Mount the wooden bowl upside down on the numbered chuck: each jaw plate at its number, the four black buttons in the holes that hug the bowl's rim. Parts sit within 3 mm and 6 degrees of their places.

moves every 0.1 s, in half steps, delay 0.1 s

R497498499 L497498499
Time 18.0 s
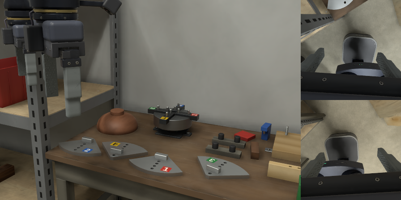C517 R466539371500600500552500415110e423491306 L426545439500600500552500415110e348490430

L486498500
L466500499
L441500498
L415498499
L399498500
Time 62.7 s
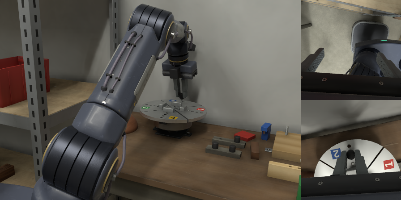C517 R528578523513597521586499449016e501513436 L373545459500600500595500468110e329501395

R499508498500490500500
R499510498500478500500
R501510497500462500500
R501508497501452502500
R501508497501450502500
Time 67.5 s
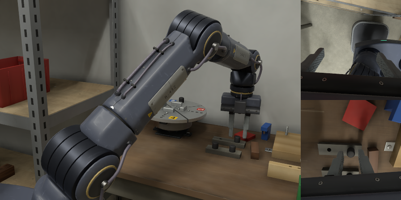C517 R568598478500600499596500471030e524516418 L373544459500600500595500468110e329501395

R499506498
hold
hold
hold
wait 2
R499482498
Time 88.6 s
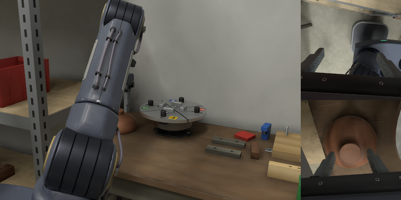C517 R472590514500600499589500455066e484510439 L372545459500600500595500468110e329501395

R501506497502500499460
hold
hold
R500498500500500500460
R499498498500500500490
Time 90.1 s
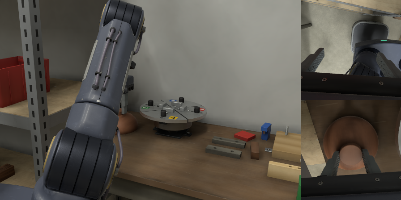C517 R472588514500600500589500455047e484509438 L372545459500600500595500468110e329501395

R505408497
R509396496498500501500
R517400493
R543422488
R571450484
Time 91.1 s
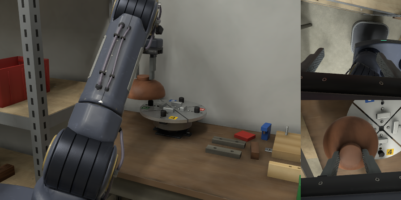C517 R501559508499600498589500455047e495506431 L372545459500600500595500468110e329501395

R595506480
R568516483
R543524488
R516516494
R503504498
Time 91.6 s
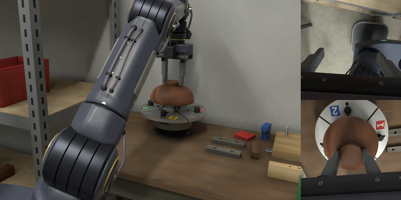C517 R520563504499600498589500455047e501508429 L373544459500600500595500468110e329501395

hold
R499498498498502501500
hold
R501498497500500500500
R501498497
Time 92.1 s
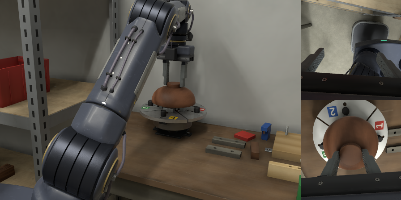C517 R520563504499600498589500455047e501508429 L373545459500600500595500468110e329501395

hold
R499504498
R497510499
R499512498
R499514498
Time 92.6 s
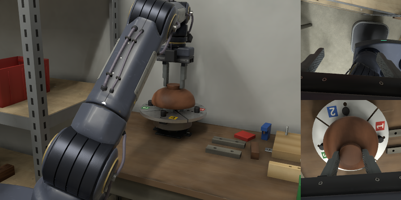C517 R519566504499600498589500455047e501508429 L373545459500600500595500468110e329501395

R501516497
R501518497
R501516497
R499510498
R499504498
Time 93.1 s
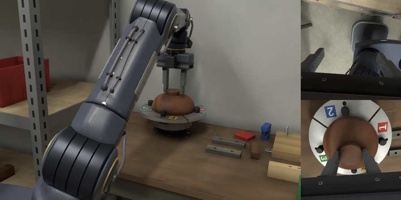C517 R519569504499600498589500455047e502508429 L372544458500600500595500468110e329501395

hold
hold
R499502498500500500519
hold
R499500498
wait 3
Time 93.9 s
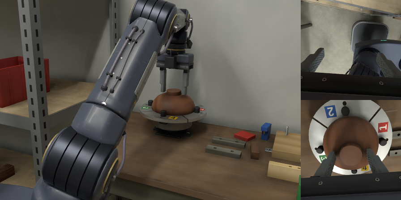C517 R519570504499600498589500455066e502508429 L373545459500600500595500468110e329501395

hold
hold
R501478497
R498456494500500500540
R493434478500500500540
R484424458500500500540
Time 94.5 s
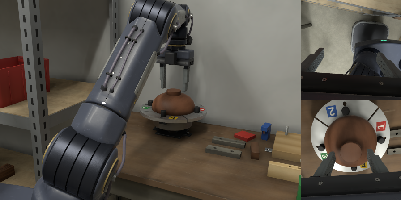C517 R519563503499600498589500455066e501506427 L373545459500600500595500468110e329501395

R473436434500500500540
R468454416500500500540
R465470408500500500532
R463480409
R471486428
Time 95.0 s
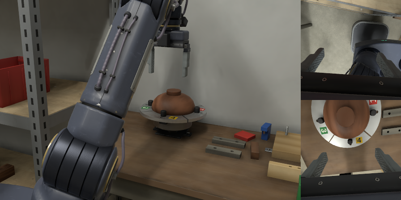C517 R511550483500600498589500455110e498494405 L372544458500600500595500468110e329501395

R479490447
R489496473
hold
hold
hold
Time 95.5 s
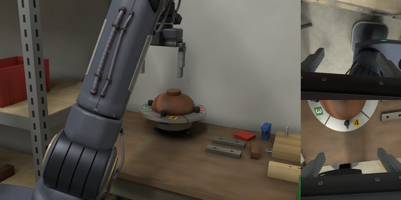C517 R507548474499600498589500455110e498492398 L373545459500600500595500468110e329501395

hold
hold
hold
hold
hold
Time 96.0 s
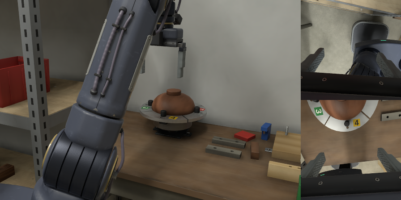C517 R507548474499600498589500455110e498492398 L373544459500600500595500468110e329501395

hold
hold
hold
hold
hold
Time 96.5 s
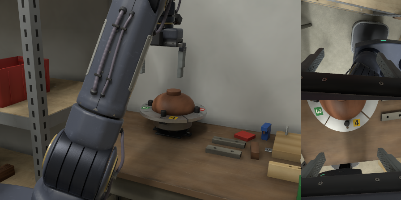C517 R507548474499600498589500455110e498492398 L373544459500600500595500468110e329501395

done
